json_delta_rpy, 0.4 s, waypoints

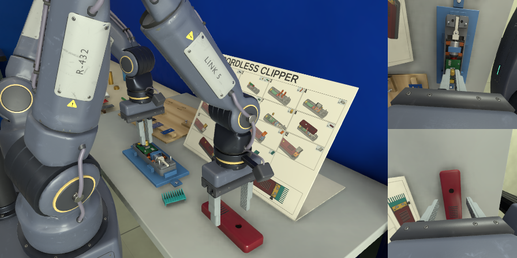R 348 -299 40, 0 0 -100, -100 2 0, 68. L 336 54 62, 0 0 -100, -100 0 0, 10. Base. Camera 17 -665 469, 50 74 -44, 82 -57 -3

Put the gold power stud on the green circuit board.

{"right": {"position": {"x": -0.1, "y": 0.1, "z": 0.1}}, "left": {"position": {"x": 0.1, "y": 0.3, "z": -4.0}, "grip": 0.19}}
